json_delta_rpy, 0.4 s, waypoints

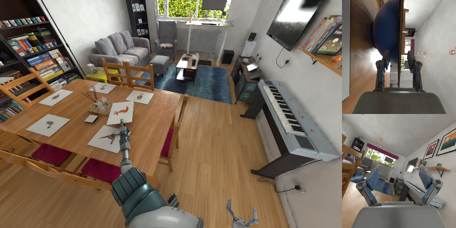R 373 -144 186, 66 48 58, 28 -87 40, 96. L 234 870 101, 42 91 2, 0 -2 100, 43. Base. Head 45 46. Camera 63 61 928, 49 49 -72, 70 -71 0

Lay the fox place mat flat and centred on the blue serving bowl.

{"right": {"position": {"x": 0.4, "y": 0.0, "z": 0.5}, "rotation": {"roll": 0.4, "pitch": -0.3, "yaw": 0.0}}, "left": {"position": {"x": -4.3, "y": -7.1, "z": 0.0}, "rotation": {"roll": 0.1, "pitch": -0.3, "yaw": -0.1}}, "base": {"forward": 0.1, "left": 0.3, "turn_left": 0.0}, "head": {"pan": 0.1, "tilt": 0.0}}
